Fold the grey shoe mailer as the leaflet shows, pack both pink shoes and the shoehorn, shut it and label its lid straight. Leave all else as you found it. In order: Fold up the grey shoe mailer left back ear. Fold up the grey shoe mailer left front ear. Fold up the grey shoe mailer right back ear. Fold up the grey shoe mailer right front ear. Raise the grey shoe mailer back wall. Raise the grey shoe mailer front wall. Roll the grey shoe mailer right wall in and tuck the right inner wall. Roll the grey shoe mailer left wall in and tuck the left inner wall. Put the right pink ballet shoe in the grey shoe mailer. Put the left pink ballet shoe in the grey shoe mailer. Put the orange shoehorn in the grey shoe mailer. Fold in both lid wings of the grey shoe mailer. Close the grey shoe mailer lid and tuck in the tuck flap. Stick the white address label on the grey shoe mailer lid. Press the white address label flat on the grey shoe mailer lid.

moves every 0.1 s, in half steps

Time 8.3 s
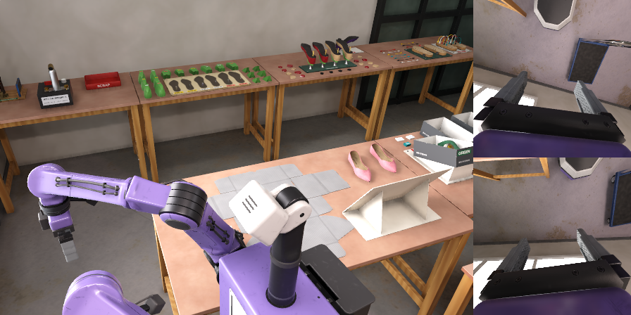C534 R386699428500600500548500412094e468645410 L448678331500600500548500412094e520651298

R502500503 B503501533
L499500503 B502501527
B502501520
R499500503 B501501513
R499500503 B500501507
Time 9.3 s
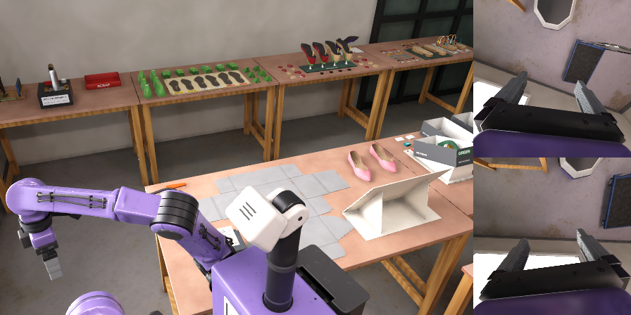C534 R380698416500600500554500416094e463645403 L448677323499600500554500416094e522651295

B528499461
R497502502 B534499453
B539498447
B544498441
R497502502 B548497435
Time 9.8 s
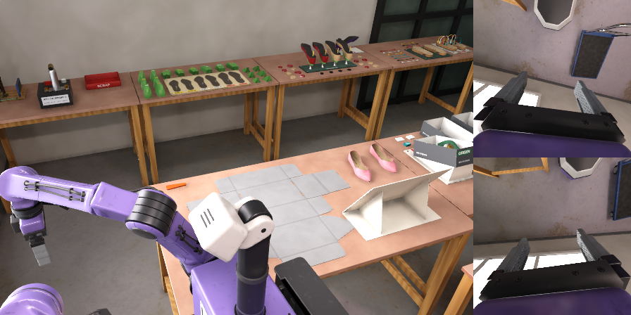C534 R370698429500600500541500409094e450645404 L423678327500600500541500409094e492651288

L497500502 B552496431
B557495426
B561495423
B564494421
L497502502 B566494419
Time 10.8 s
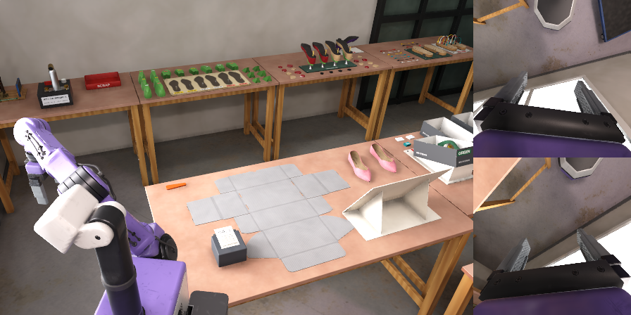C534 R353698490500600500486500401094e407645426 L343678375500600500485500401094e380651306

B575493413
B575493414
B574493414
B573493415
B571493418
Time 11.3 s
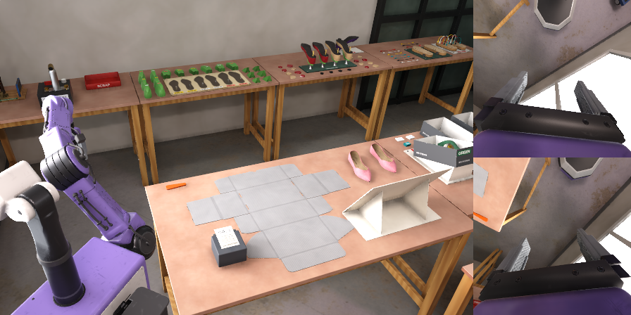C534 R359698526500600500455500411094e390645448 L313678420500600500455500411094e326651342

B569493421
B567494423
B564494427
B561495431
B558495436
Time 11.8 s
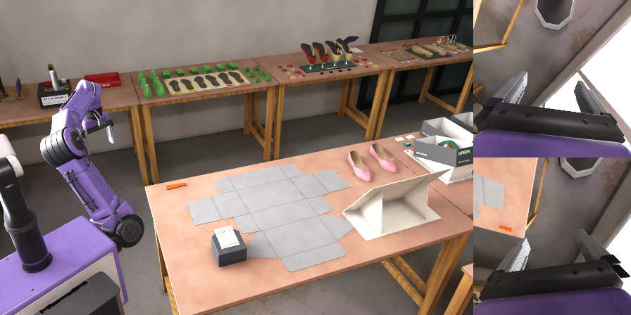C534 R372699553500600500433500426094e381645471 L300678463500600500433500426094e289651389

B554496442
B549496447
R501498497 B544497453
B540498459
B535498466
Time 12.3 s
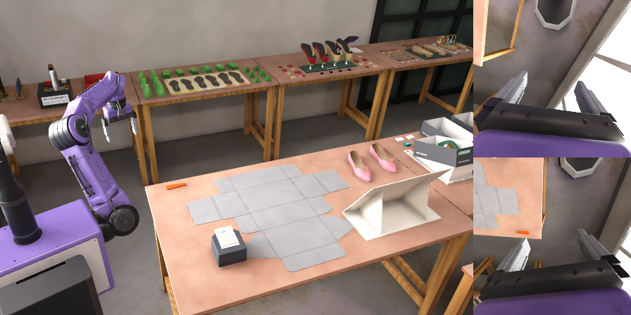C534 R388699572500600500418500442094e379645489 L298678500500600500418500442094e272651428

L499498496 B530499471
B524499478
B519499485
R498498497 B513499489
B507499494
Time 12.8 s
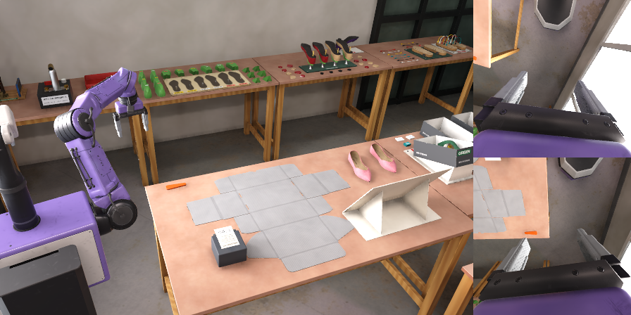C534 R397699581500600500413500451094e379645498 L300678519500600500413500451094e266651447

B503499498
R499498496 B504499497
B510499495
B517499494
B523499496
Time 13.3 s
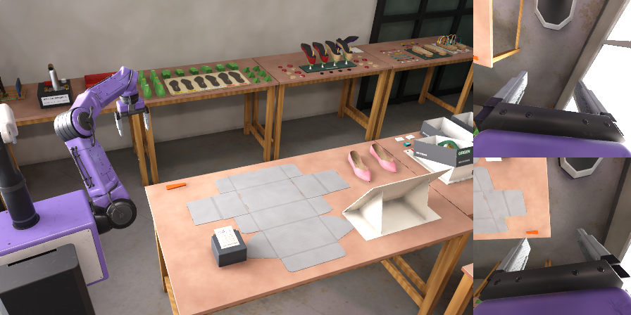C534 R398698582500600500412500453094e378645502 L300677523500600501411500454094e265651453

B529500499
B535500499
B540500498
L497500499 B545500494
B550501494
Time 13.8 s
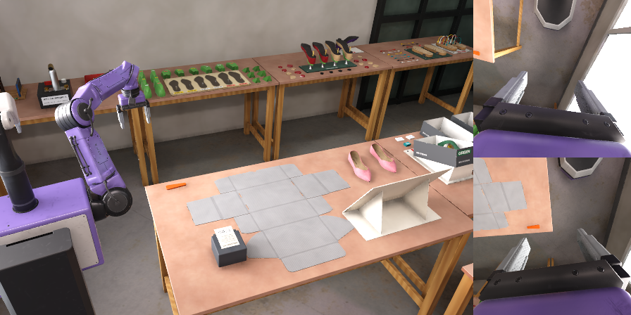C534 R396698596500600500410500456094e373645518 L296678540500600500410500457094e257651473

B555501491
B560501488
B564500484
B567500483
B569500481
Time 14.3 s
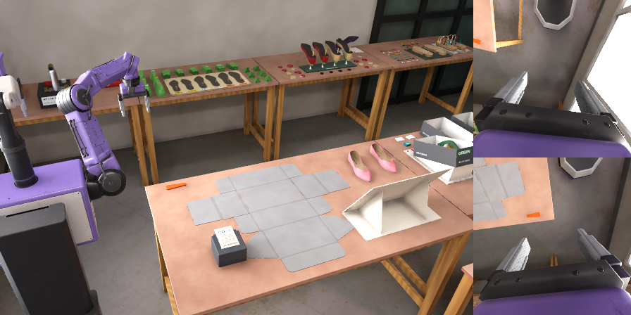C534 R391698624500600500408500462094e363645545 L287678574500600500407500462094e246651507

B572500480
R502500499 B575500478
B576500477
B577499475
B578499474
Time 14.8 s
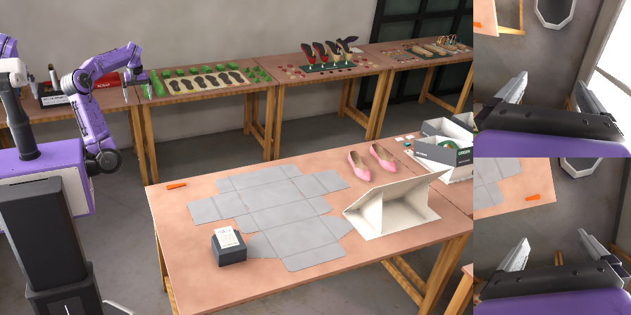C534 R388698656500600500405500469094e355645579 L281678614500600500405500469094e234651550

B578499475
B577499476
B576499475
B575499477
B573499477
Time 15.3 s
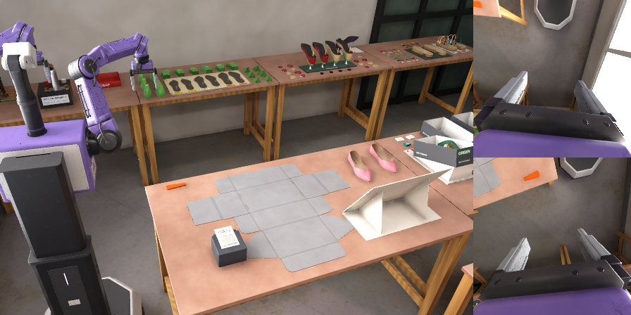C534 R389698688500600500403500477094e349645614 L278678656500600500403500477094e227651596

B570499477
R502500499 B567499479
B564499480
B560499481
B556499483
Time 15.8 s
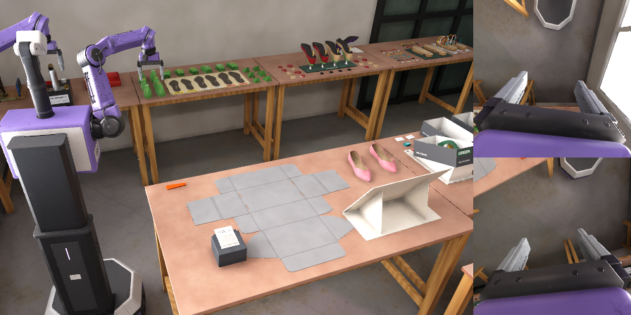C534 R392699716500600500401500484094e347645645 L279678692500600500401500485094e223651636

B551499485
B546499486
R501498497 B541500488
B535500490
B529500491
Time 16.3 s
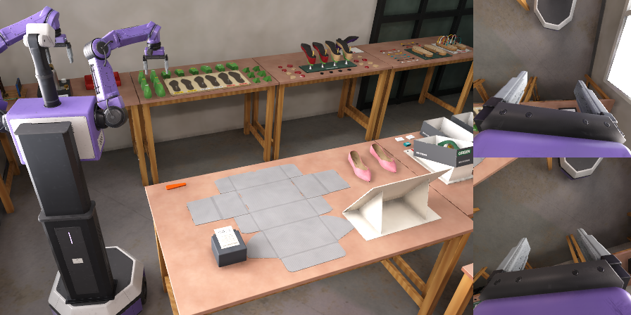C534 R394699734500600500401500489094e346645666 L281678714500600500401500489094e223651663

B523500491
B518500494
B512500496
hold
hold
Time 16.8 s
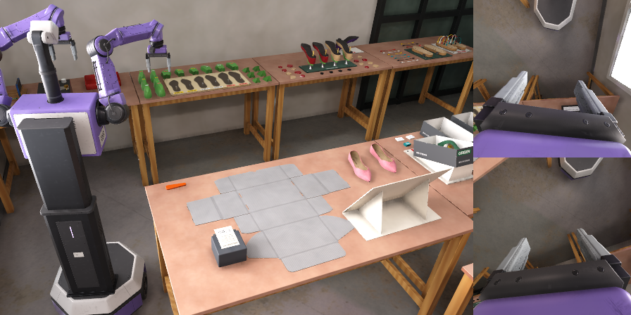C534 R396699742500600500400500491094e347645674 L283678725500600500400500491094e223651672

hold
hold
hold
hold
R499502503
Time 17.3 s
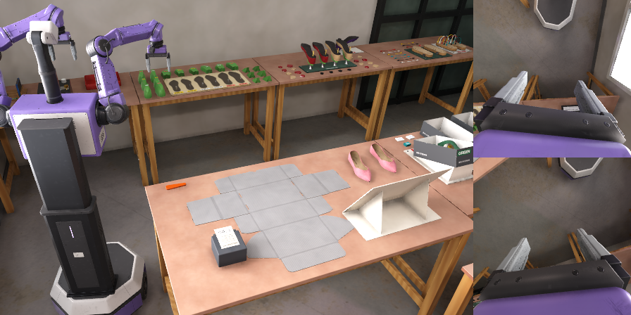C534 R396698741500600500400500491094e346645673 L282678724500600500400500491094e223651672

hold
hold
hold
B502500498
B505500494
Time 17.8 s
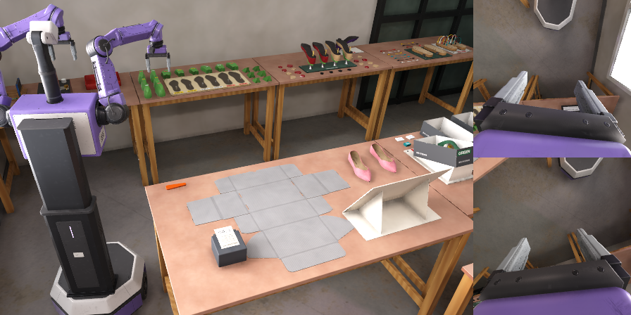C534 R396698741500600500400500491094e346645674 L282678724500600500400500491094e223651672

B510500489
B514500484
B519500479
B523499474
R503500501 B528499470
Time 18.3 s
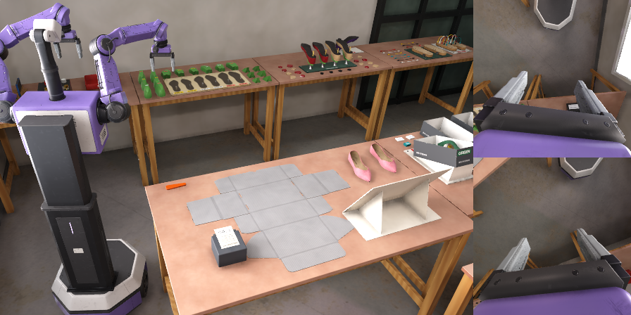C534 R403698743500600500400500497094e349645679 L288678733500600500400500497094e226651685

B532499467
B535499463
L502500503 B539498457
B543498453
B547498451
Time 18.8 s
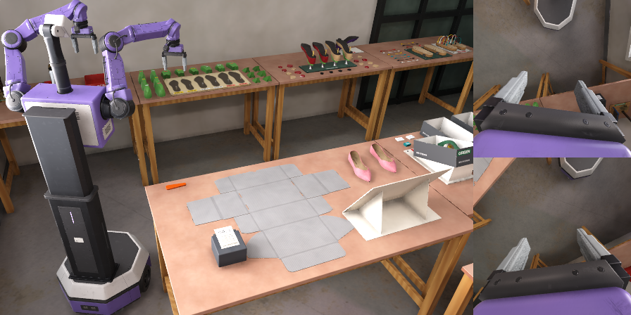C534 R419698746500600500401500511094e357645690 L304677753500600500401500512094e236651714

L504502502 B550498448
B554497442
B557497438
B560496436
R504502499 B563496434
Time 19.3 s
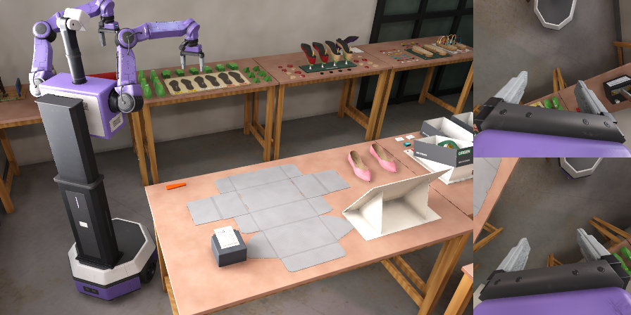C534 R443698748500600500405500532094e371645706 L332678778500600500405500532094e257651755

B566496431
B568495429
B570495425
B572495423
B574494423
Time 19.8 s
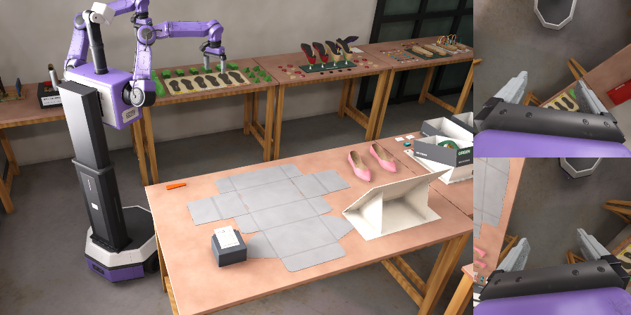C534 R473698742500600500417500555094e392645721 L374678801500600500417500556094e295651797

B575494419
R502502496 B577494419
B578494419
B579493417
B579493416
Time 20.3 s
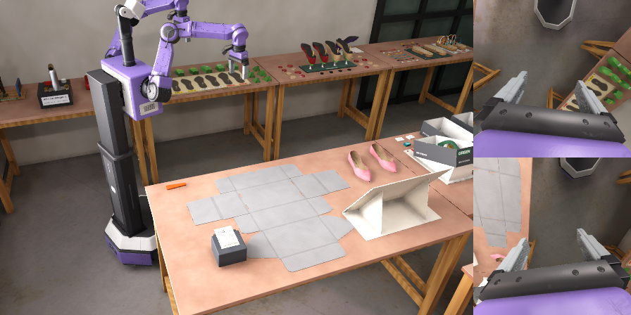C534 R504698726500600500437500578094e420645730 L427678812500600500437500578094e351651832

R502500496 B579493417
B579493417
B579493417
B579493418
B579493419
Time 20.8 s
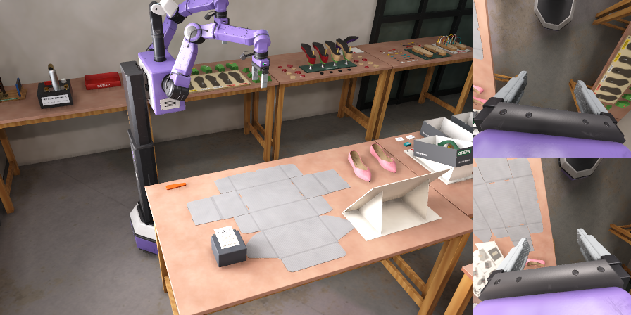C534 R529698701500600500464500593094e451645730 L482678806500600500464500593094e415651848

B578493419
B576494421
B574494423
B573494425
B572494426
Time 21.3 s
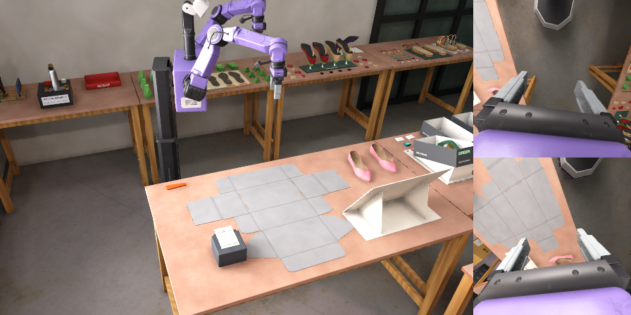C534 R545698670500600500493500600094e478645721 L531678785500600500493500600094e480651845

B570495430
B567495433
B564496435
B562496438
B559496442
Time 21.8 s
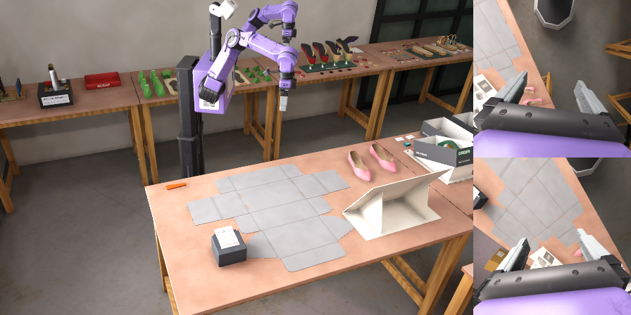C534 R551699641500600500519500598094e500645707 L567678755500600500519500598094e533651827

B556497444
R500500500 B553497448
B549498452
B546498455
B542498459
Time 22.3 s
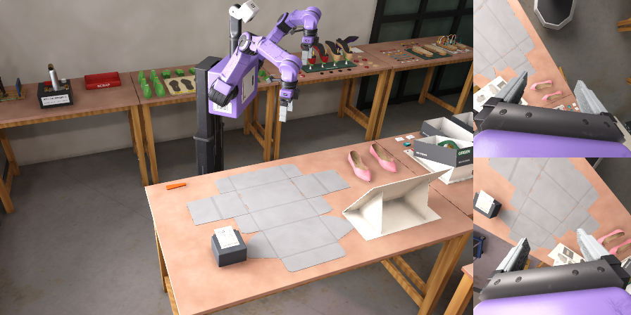C534 R551699619500600500536500593094e514645693 L587678729500600500537500593094e570651803

R497498502 B539499462
B534499468
B530499471
B526499474
B523500480
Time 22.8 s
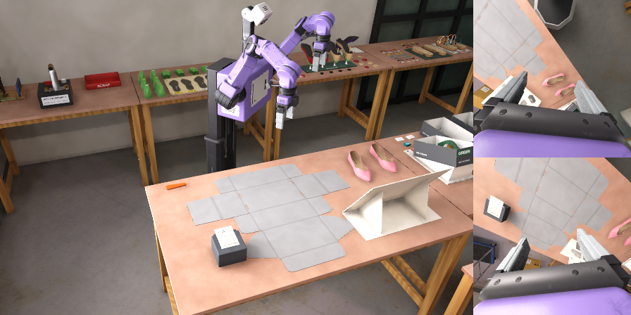C534 R548699603500600500550500587094e521645682 L600678705500600500550500586094e591651784

L498498504 B518500485
R502498503 B514500487
B509500490
R499498503 B505500494
hold
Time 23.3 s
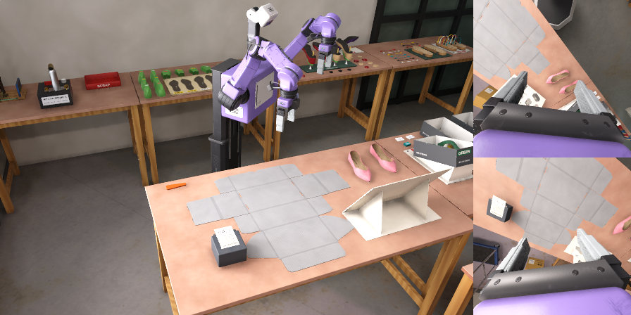C534 R549699598500600500553500585094e524645678 L604678698500600500553500585094e598651777

hold
hold
hold
hold
hold
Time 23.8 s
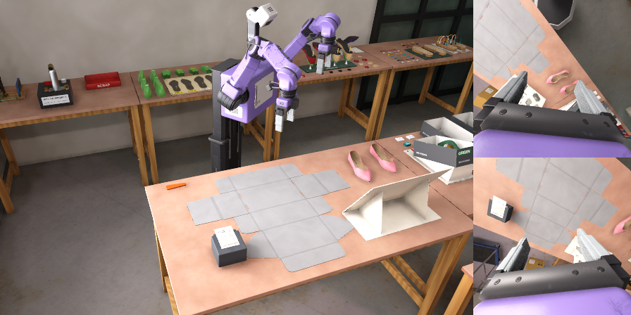C534 R548698598500600500553500585094e524645678 L603678698500600500554500584094e598651777

hold
hold
hold
B500500494
B501500483
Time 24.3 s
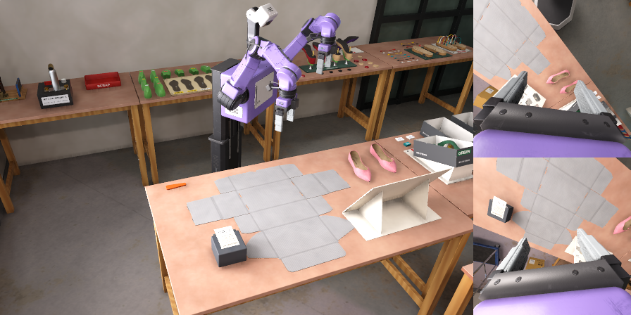C534 R547698598500600500554500584094e524645678 L603678698500600500554500584094e599651777

B502500469
R496500498 L498500497 B503500456
R495502496 L497500495 B504500446
B505500437
R496500498 B505500430
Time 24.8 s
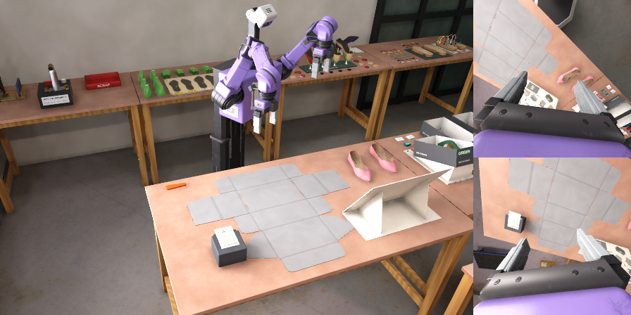C534 R524698592500600500567500574094e514645675 L596678682500600500567500574094e604651761

L499500498 B505500423
B505500420
B505500419
B505500420
R498500501 B505500423
